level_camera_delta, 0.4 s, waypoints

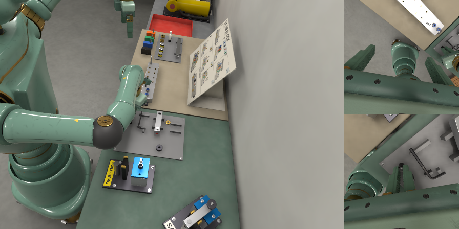R -76 756 624, 0 100 0, 87 0 -49, 9. L -127 507 883, 0 100 0, 33 0 -94, 110. Base. Camera 1653, 10 76 64, 99 -13 0

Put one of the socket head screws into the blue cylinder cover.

R500484499500500500492 B500500500
